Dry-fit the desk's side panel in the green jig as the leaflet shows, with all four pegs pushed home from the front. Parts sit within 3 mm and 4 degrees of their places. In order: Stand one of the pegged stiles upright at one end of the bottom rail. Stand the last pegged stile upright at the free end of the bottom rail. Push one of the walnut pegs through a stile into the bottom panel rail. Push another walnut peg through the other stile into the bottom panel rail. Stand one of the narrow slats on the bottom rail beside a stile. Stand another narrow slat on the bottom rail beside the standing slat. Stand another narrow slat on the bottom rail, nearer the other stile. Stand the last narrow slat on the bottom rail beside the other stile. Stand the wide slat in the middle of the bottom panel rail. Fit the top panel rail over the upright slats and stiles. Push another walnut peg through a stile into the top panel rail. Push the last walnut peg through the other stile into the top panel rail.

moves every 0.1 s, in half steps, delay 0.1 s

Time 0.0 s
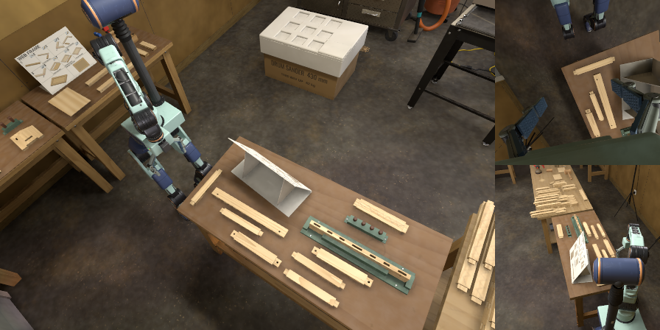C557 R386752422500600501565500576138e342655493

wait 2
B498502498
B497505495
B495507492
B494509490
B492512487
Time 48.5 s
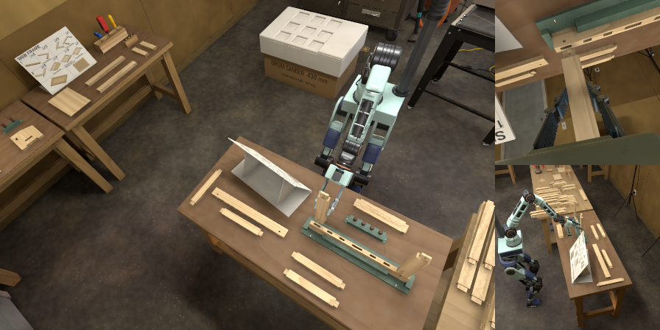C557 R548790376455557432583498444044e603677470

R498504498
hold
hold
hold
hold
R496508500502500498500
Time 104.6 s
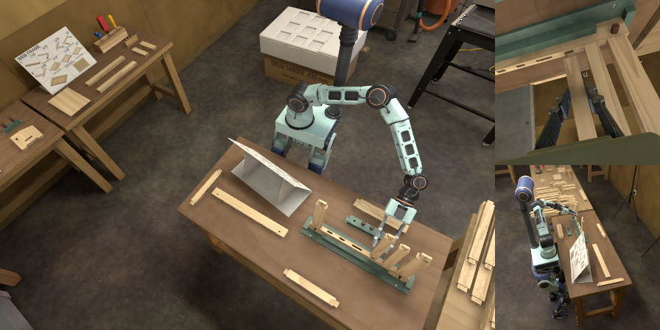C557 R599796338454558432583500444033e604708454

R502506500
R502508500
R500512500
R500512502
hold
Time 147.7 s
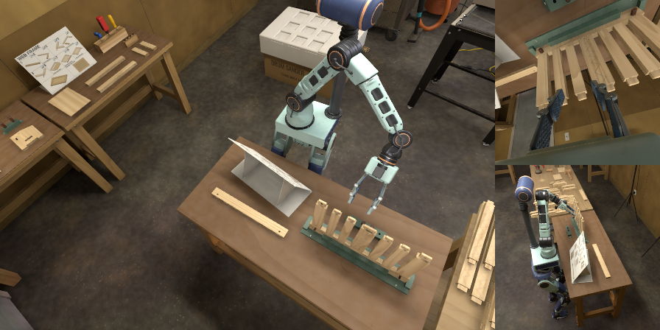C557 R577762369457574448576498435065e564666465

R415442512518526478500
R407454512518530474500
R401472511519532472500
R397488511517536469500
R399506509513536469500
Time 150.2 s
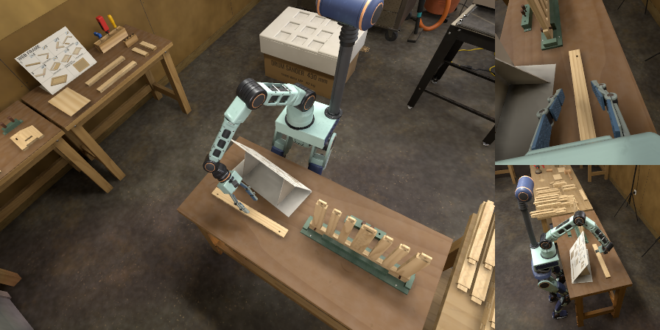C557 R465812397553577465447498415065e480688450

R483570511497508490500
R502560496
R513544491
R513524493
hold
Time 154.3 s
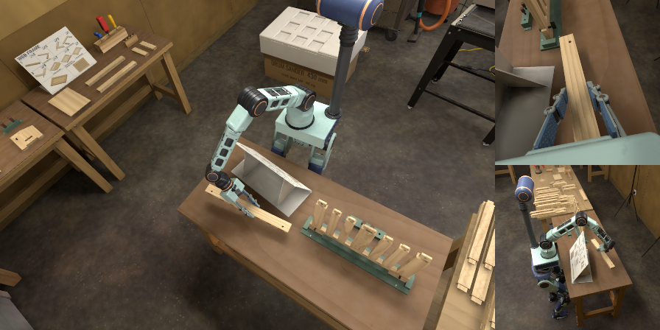C557 R470813389553581474454502411044e482693444

hold
R500500500
hold
hold
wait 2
R507470489509488511500
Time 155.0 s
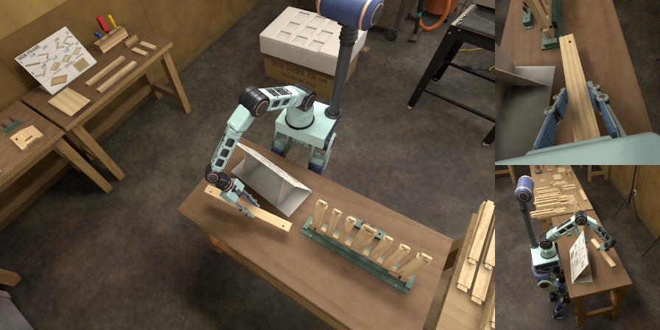C557 R471812389553581475455502411044e482692444

R514440477516476520500
R521424472520468524500
R520422476520464526500
R518420480520462526500
R520420480522462526500
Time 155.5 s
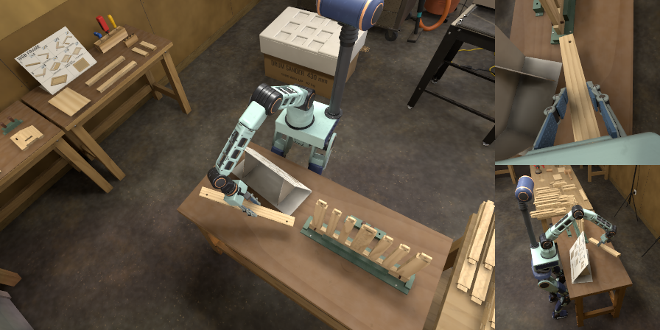C557 R474798384542591497475508404044e496686439

R520424482522462526500
R520428484520462526500
R519432486518464526500
R519434486518464528500
R519436486520464528500
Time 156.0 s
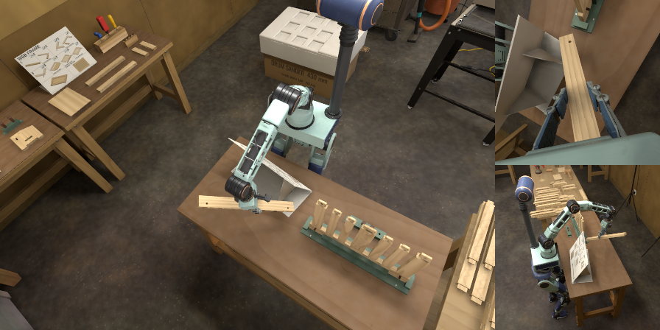C557 R479778380514596525506524403044e513683434

R520436484520462526500
R518440484518462526500
R518444484518464528500
R518446484518464528500
R518448480518464528500
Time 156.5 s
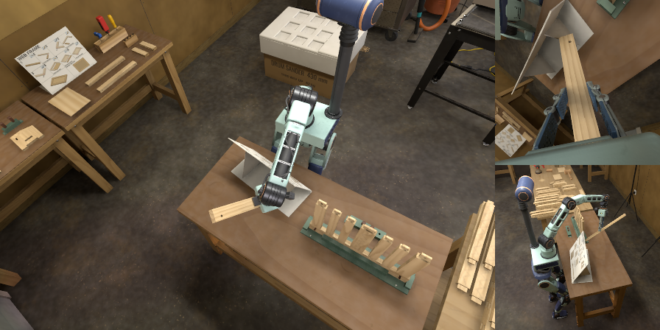C557 R484761376477589540530545416044e527684430

R518452478518462528500
R518456478518464528500
R516460473515464530500
R515462469515464530500
R515466467516464528500
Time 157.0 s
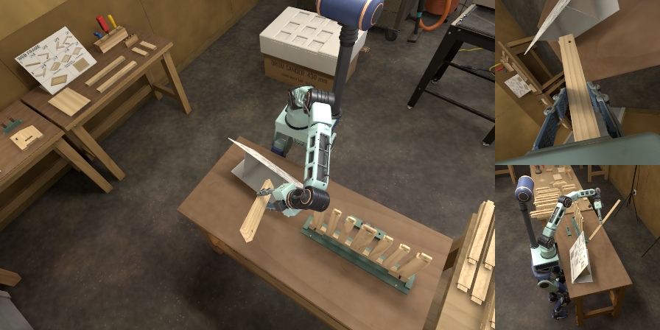C557 R489749369441571538541567438044e541686429

R515470465516464528500
R515474463515464530500
R516478457515464530500
R514484453515464530500
R512490451514466527500
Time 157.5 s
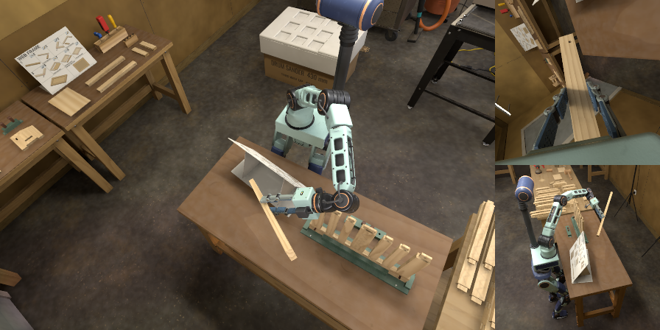C557 R493741359414547522538586465044e553688429

R510494457510474523500
R507498467509482517500
R504498482503488508500
R500498496500496502500
hold
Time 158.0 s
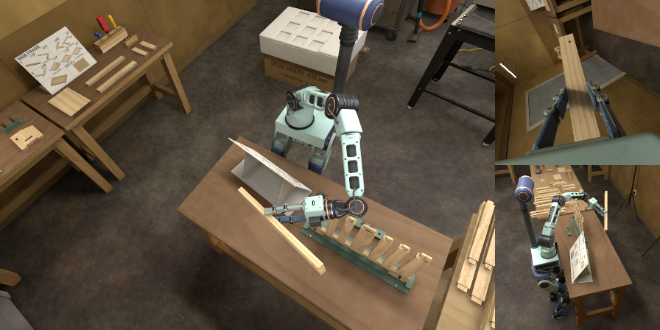C557 R495740349404528505527595481044e560692429

hold
hold
hold
R500498502
hold
R500498502
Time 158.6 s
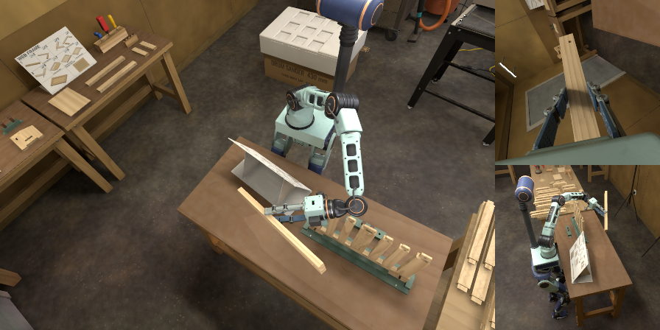C557 R495740349404528505527594481044e559691429

hold
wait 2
B497503500
B492507499
B486512499
B480516498
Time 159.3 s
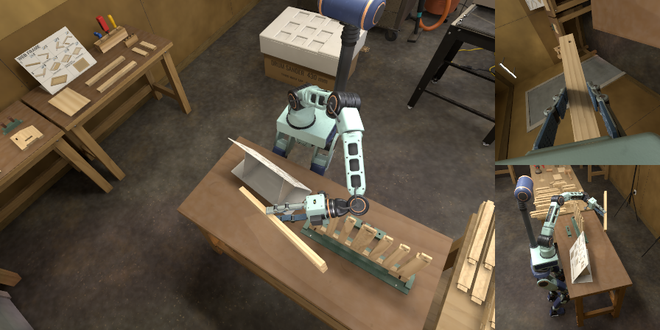C557 R497740350404528505527594481044e561691430

B475521498
B470525497
B466528497
B464530496
B460534496
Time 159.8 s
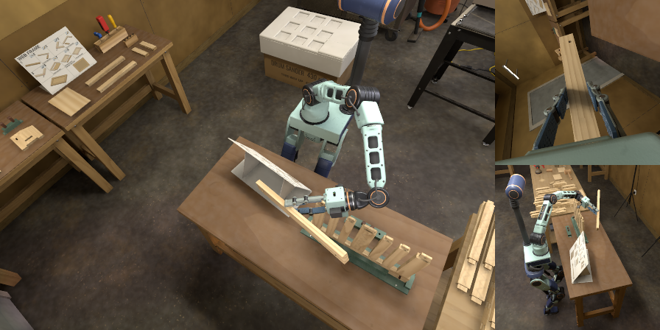C557 R515740357404528506527594480044e578691435

B458535496
B457536496
B456537496
B456537496
B457536496
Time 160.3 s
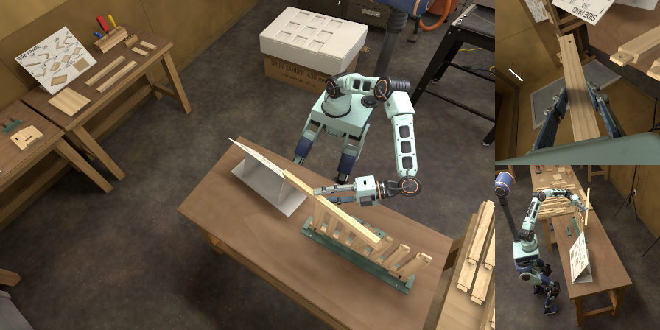C557 R542740367404528507526594480044e606691444

B459535496
B461533496
B465530496
B467528497
B471524497
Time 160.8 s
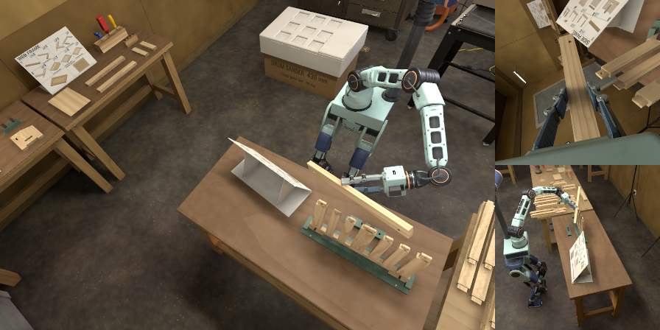C557 R566740375404528509526594480044e632691452

B477519498
B483515498
B488510499
B493506499
hold
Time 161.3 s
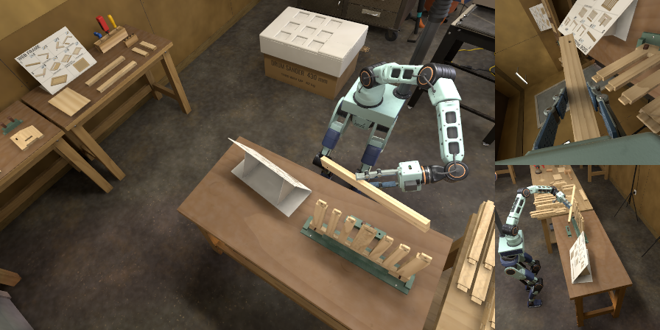C557 R579740379405528509526594479044e646691455

hold
hold
hold
hold
R497502484502492504500
R495508463505482511500
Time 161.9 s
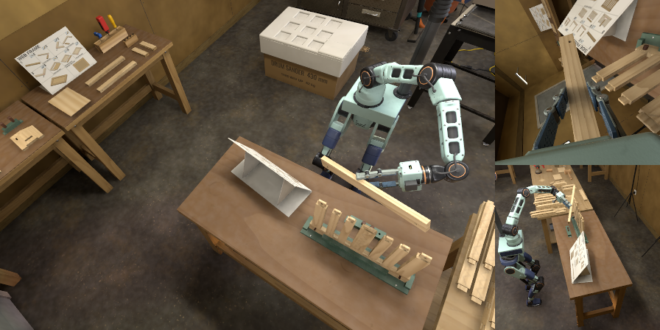C557 R579740379405528509526594479044e647691456

R497522444508474521500
R500532430512470527500
R506530416515468530500
R510518413516470528500
R508518434510480519500
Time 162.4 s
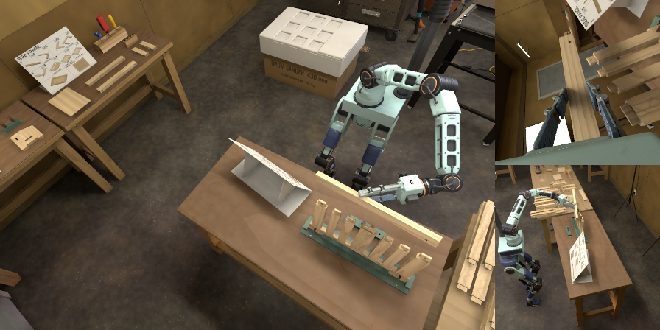C557 R578746363401509488510599494044e651702450

R501520462505488511500
R500512482
R500502496500498502500
hold
R500500500500500500500
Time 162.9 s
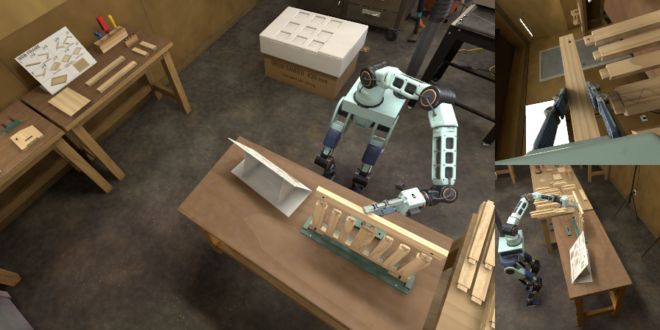C557 R579750353402500478500600500044e652710446

R500498500
hold
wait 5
R498498500
hold
hold
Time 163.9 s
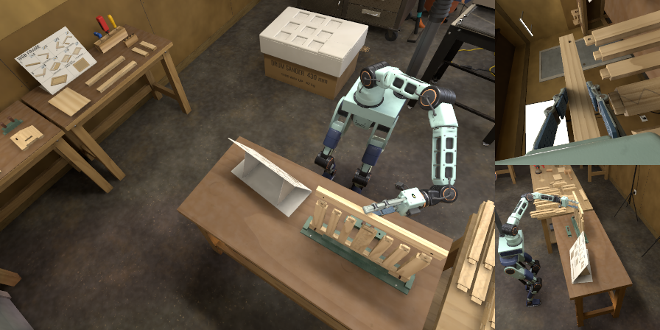C557 R579750353402500478500600500044e652710446

hold
R500512498
R500524496
R500530496
R498524498
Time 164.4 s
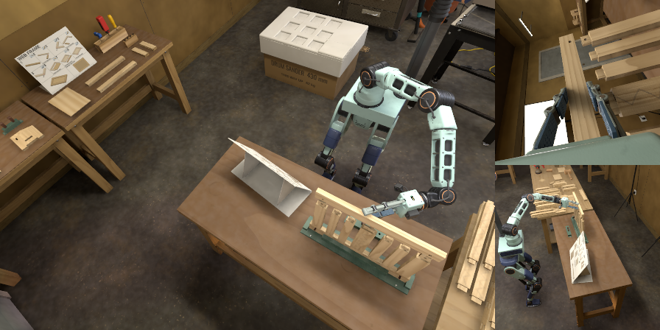C557 R579753352402500478500600500044e652712446

R498514500
hold
hold
hold
hold
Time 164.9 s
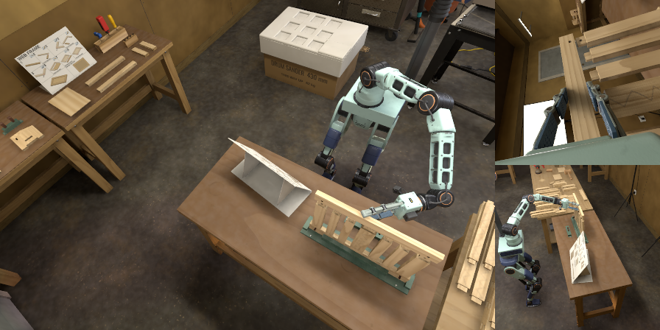C557 R579756352402500478500600500044e652715445

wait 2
R502500500
R502504500
R502508500
R500508500
R500508502
R500510502
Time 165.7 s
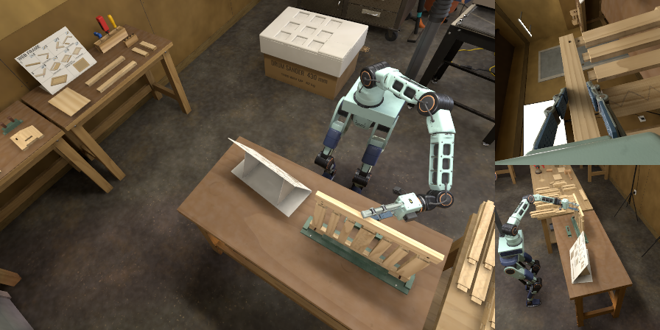C557 R579757352402500478500600500044e652716444

hold
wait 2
R500498500
hold
hold
R500504500
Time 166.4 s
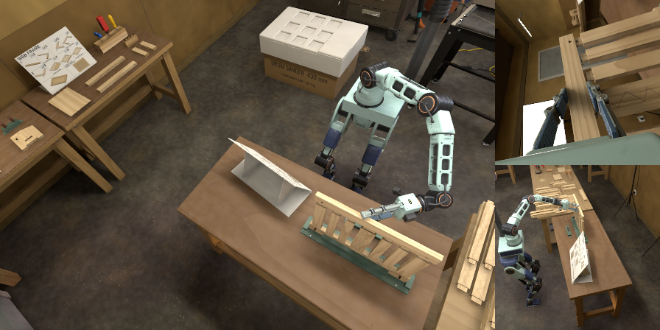C557 R579759352402500478500600500044e652716444

R500508500
R500510500
R500506502
R502504500
hold
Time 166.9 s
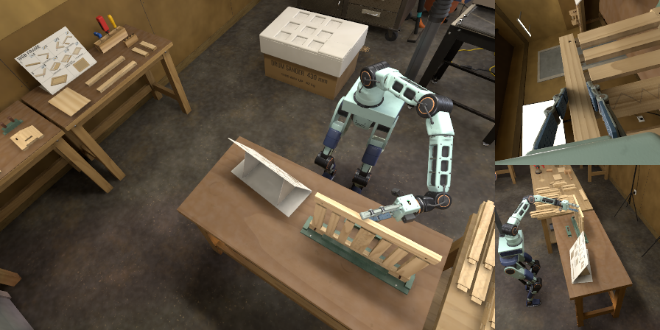C557 R579761352402500478500600500044e652718444

hold
hold
R500498500500500500510
R502498502500500500504
R507500513
R514506523
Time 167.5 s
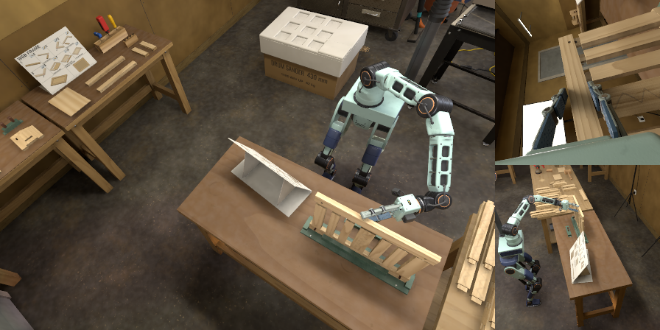C557 R579760352402500478500600500054e652717444

R514500523
R511500517
R507502509
R504504502
R498508498
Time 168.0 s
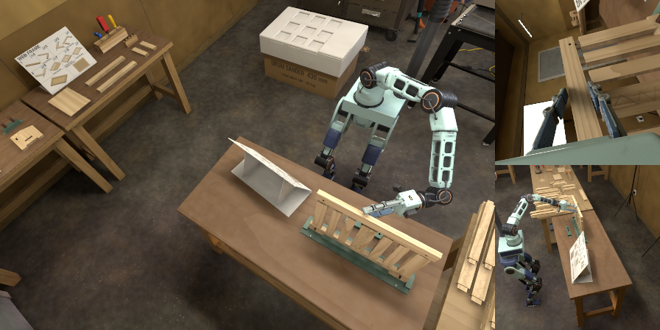C557 R582761357402500478500600500049e655714446

R496510496
R496506496
hold
R500498500
hold
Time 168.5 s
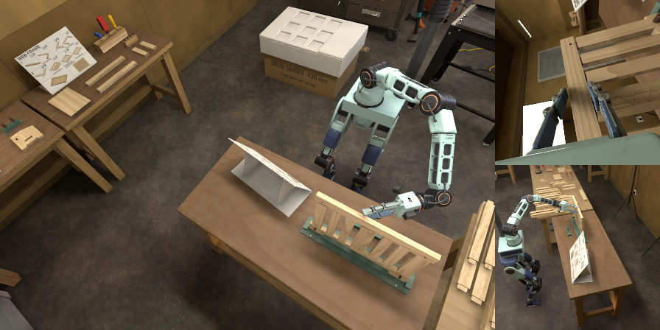C557 R581763356402501478500600500049e655716445

hold
R498502498
R497506494
R495508493
R496508496500500500505
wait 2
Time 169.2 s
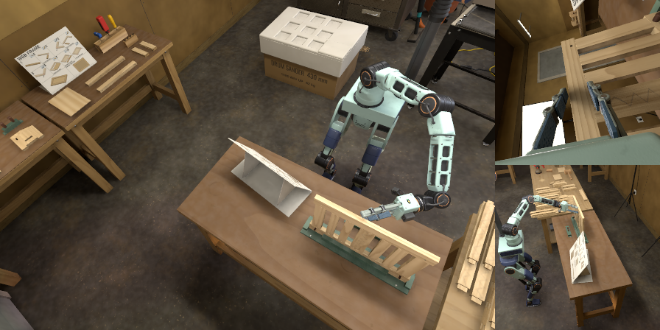C557 R580764355402500479500600500049e654718444

hold
hold
hold
R523500510
R546502520502500498482
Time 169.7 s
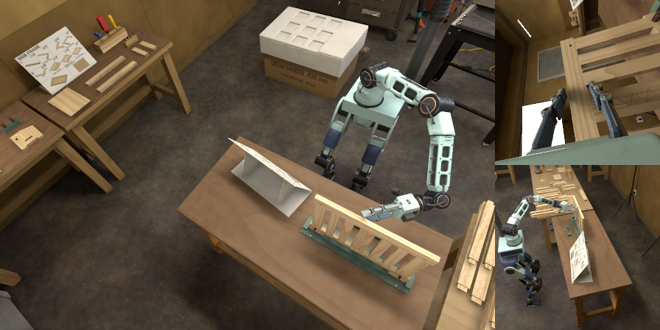C557 R580764354402500478500600500054e654718444

R556512521508498497500
R553530517516498495500
R544554506529496493500
R534570497539494489500
R528576497545492486500
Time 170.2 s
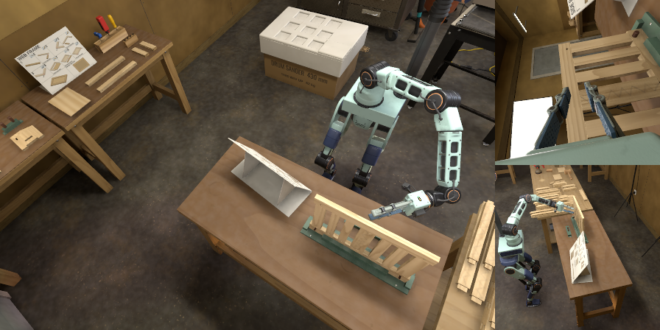C557 R594771359403507476504599513036e660716447

R530574499546490484500
R532570503544490484500
R530566503546490484500
R528560505544490482500
R530556507544490482500
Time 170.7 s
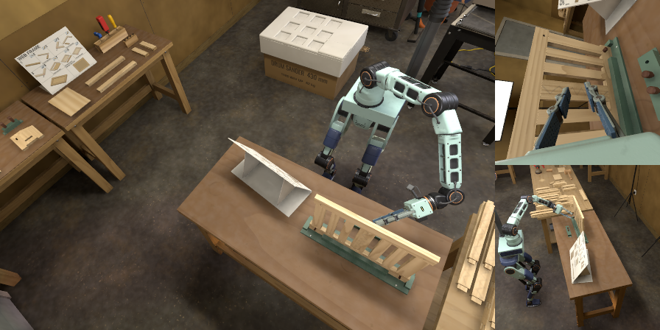C557 R602790359408530476513583554036e657717446

R527550509544490484500
R527552509544488482500
R525548510544488482500
R525542512544488482500
R525540514544488482500
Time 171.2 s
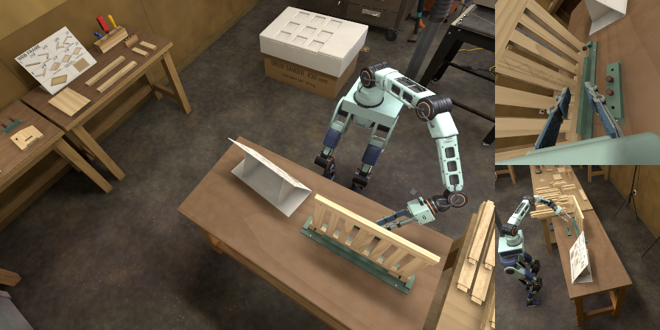C557 R610805361416553485517551584036e651719443

R521538514544488484500
R517536516544488484500
R514534517540488484500
R507530515531490487500
R501524510523494492500
